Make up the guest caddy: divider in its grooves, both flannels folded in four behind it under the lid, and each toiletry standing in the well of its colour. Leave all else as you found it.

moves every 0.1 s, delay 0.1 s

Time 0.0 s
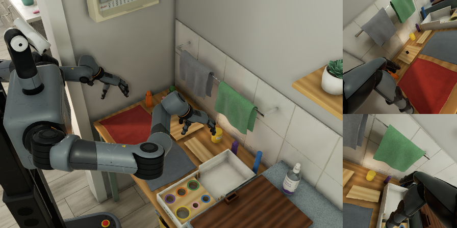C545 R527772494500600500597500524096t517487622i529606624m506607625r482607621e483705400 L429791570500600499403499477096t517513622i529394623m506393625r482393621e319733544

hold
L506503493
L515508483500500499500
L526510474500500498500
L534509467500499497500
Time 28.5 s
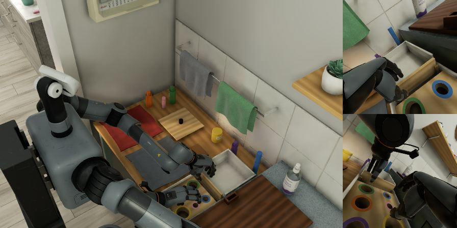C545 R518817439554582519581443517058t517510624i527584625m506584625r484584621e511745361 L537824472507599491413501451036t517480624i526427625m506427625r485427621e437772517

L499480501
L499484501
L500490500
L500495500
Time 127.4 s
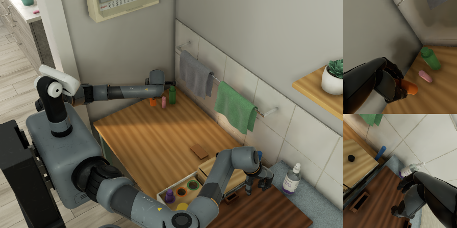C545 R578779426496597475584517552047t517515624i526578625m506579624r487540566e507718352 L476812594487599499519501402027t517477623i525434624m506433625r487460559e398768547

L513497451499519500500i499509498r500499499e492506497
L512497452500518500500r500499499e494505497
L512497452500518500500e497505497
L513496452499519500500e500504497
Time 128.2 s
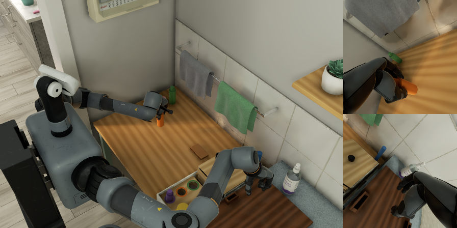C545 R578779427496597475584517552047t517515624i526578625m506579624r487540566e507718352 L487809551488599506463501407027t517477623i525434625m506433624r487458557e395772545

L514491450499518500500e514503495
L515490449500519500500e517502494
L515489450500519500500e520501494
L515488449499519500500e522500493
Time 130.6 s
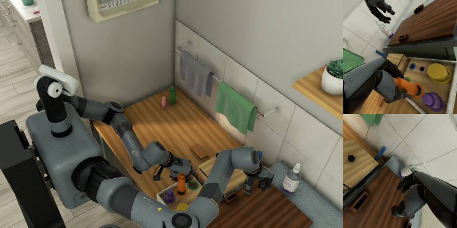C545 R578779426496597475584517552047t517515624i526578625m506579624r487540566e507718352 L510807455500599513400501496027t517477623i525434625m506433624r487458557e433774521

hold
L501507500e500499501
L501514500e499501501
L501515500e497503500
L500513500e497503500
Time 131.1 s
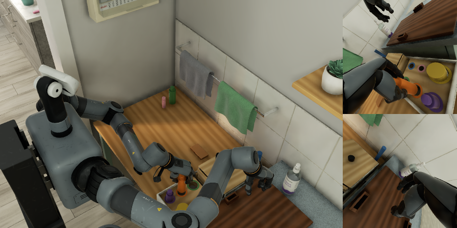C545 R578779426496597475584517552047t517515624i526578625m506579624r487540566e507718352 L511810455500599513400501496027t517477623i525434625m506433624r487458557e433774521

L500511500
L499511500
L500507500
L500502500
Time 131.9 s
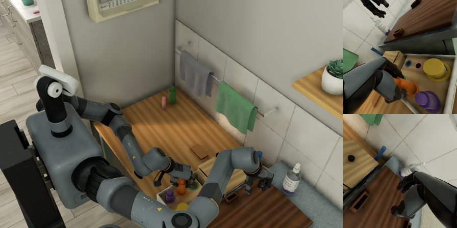C545 R578779426496597475584517552047t517515624i526578625m506579624r487540566e507718352 L511816455500599513400501496027t517477623i525434625m506433624r487458557e432776521

L499512500
L499510500t500488497i500506498m500506498r500499500
L500506500t500496499i500502499m500502499r500499500
Lt500501500i500499500m500499500r500501500
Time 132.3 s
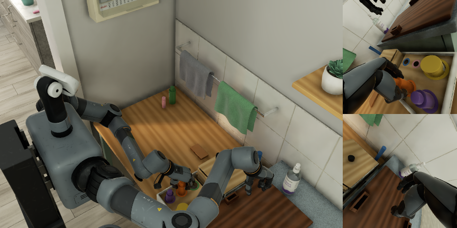C545 R578779426496597475584517552047t517515624i526578625m506579624r487540566e507718352 L511821455500599513400501496027t517477623i525434625m506433624r486458557e430777520

Li500499500m500499500r500501500
Lt500501500i500498500m500498500
Lt500502500i500498500m500498500
Lt500506500i501493500m500494500r500500502
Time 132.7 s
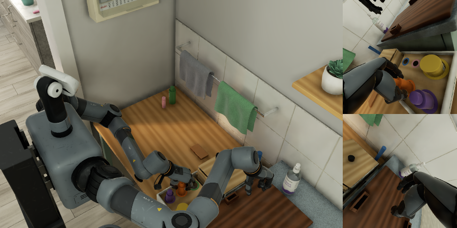C545 R578779426496597475584517552047t517515624i526578625m506579624r487540566e507718352 L511821455500599513400501496031t517479623i525432625m506431625r487458557e430777520

Lt500510500i501488500m500490500r500501505
Lt500507500m500491500r500501505
Lt500503500r500501506
Lr500501505
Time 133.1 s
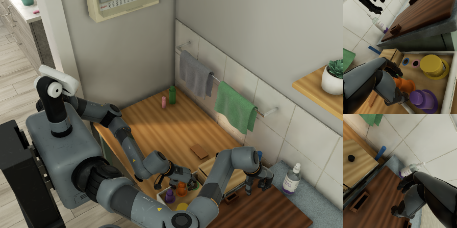C545 R578779426496597475584517552047t517515624i526578625m506579624r487540566e507718352 L511821455500599513400501496049t517487623i526421625m506421625r487459561e430777520

hold
L500497500r500500502
L500485500
L499471502499499500500t500502500i500497500m500497500
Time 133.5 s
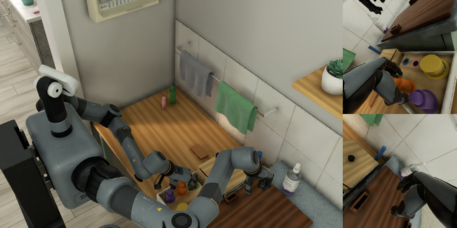C545 R578779426496597475584517552047t517515624i526578625m506579624r487540566e507718352 L511821455500599513400501496051t517488623i527420625m506419625r487460566e430777520

L498464510499496500500t500506500i501494500m500494500e503491508
L498465521499493499500t500505500e500491511
L497474534499488499500e492496515
L496485544498483499500e485500516
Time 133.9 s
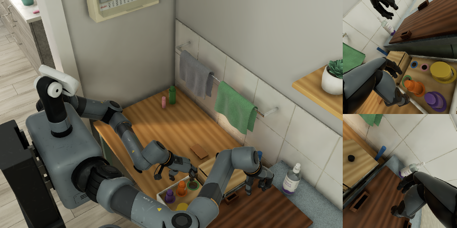C545 R578779426496597475584517552047t517515624i526578625m506579624r487540566e507718352 L510807459501599512400502490061t516492623i527415625m506414625r487460567e431774523

L496491549498481498500e481502517
L496492548498481498500e482501515
L496492547498482498500
L497491547498482498500
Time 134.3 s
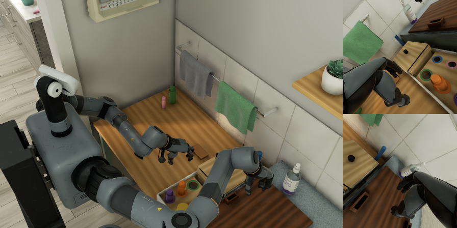C545 R578779427496597475584517552047t517515624i526578625m506579624r487540566e507718352 L509802479500600509407503464062t516492623i527414625m506414625r487460567e423774530

L496492546498482498500
L496491547498481498500
L496491547499481498500e488497510
L496492548499481499500e489496510
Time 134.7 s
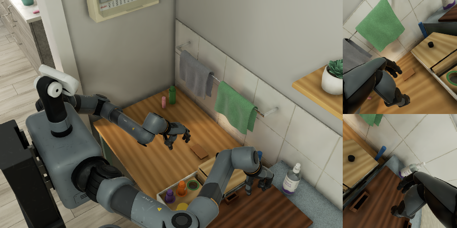C545 R578779426496597475584517552047t517515624i526578625m506579624r487540566e507718352 L507798500502600505420504440062t516492623i527414625m506414625r487460567e416775535

L496493550498482499500e488497509
L496493552498482498500e487497509
L496495554498484498500e487496510
L496498555499485498500e487495510
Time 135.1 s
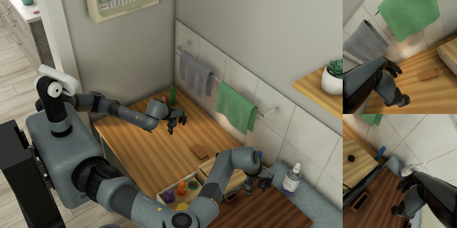C545 R578779426496597475584517552047t517515624i526578625m506579624r487540566e507718352 L505795521503600503440504420062t516493623i527414625m506414625r487460567e411773539

L497500556499487499500
L498502555499489499500
L497504555499490499500
L497505554500491499500
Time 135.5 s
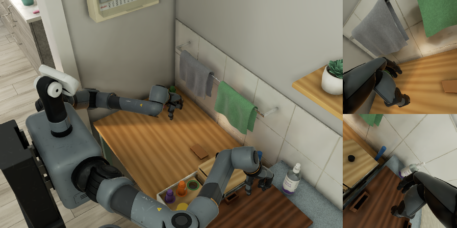C545 R578779426496597475584517552047t517515624i526578625m506579624r487540566e507718352 L504795546504600501457503410062t516493623i527414625m506414625r487460567e405771543

L498506554500493499500e492491508
L498507554500494499500e494490508
L498508555500494498500e497492506
L498509554500494498500e500493505
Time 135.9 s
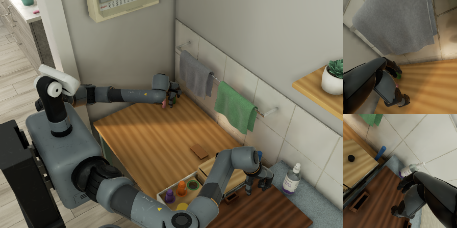C545 R578779426496597475584517552047t517515624i526578625m506579624r487540566e507718352 L503797570505600500468502405062t516493623i527414625m506414625r487460567e403768546

L498509554499494499500
L498508554500494499500
L498508553500494499500
L499508550500494499500
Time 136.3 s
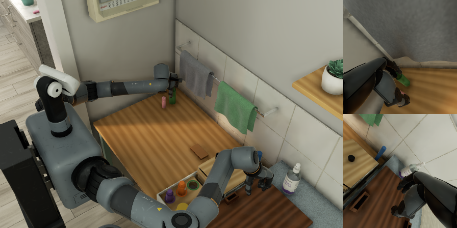C545 R578779427496597475584517552047t517515624i526578625m506579624r487540566e507718352 L502802593507600499477501403062t516493623i527414625m506414625r487460567e404764548

L500506540500496499500
L500504527501497499500
L500502514
L500501504
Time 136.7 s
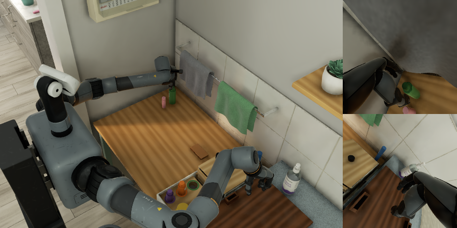C545 R578779427496597475584517552047t517515624i526578625m506579624r487540566e507718352 L501804611507600499484500401062t516493623i527414625m506414625r487460567e411761548

L500500500
L500500500500500500500
hold
hold
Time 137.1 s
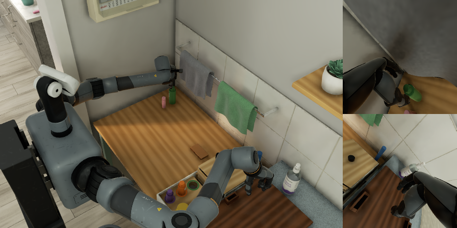C545 R578779426496597475584517552047t517515624i526578625m506579624r487540566e507718352 L501805613508600500484501401062t516493623i527414625m506414625r487460567e411760548

L501512498
L502523497
L502529498
L502527499
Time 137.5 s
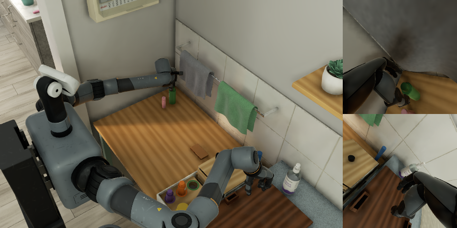C545 R578779426496597475584517552047t517515624i526578625m506579624r487540566e507718352 L501810612508600500484501401062t516493623i527414625m506414625r487460567e412762547

L501523499
L500518500
L499511500
hold
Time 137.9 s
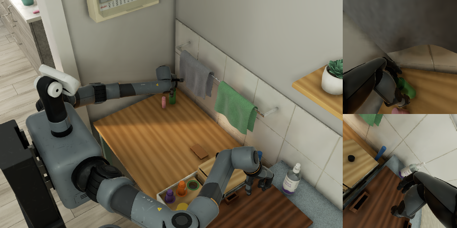C545 R578779427496597475584517552047t517515624i526578625m506579624r487540566e507718352 L502820612508600500484501401062t516493623i527414625m506414625r487460567e414765544

hold
Lt500496500i500503500m500503500
Lt500493500i500505500m500505500
Lm500505500
Lt500495500i500505500m500505500
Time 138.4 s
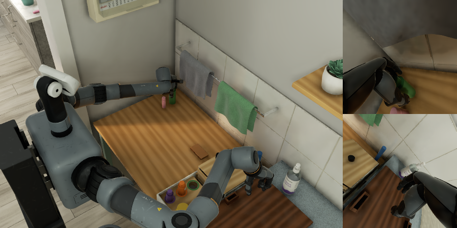C545 R578779426496597475584517552047t517515624i526578625m506579624r487540566e507718352 L502821612508600500484501401056t516489623i527416625m506416625r487460567e414765544

Lt500496500i500505500m500505500
Li500505500m500505500
Lt500497500i500505500m500505500
Lt500497500i500505500m500505500
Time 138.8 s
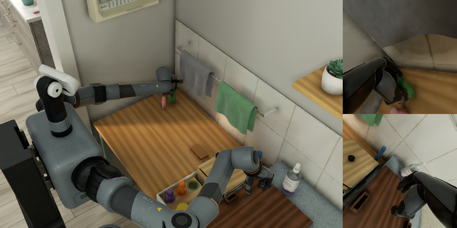C545 R578779426496597475584517552047t517515624i526578625m506579624r487540566e507718352 L502821612508600500484501401045t517484623i526422625m506423625r487460567e414765544

Lt500496500i500505500m500505500
Lt500496500i500505500m500505500
Lt500496500i500505500m500505500
Lt500501500i500505500m500500499
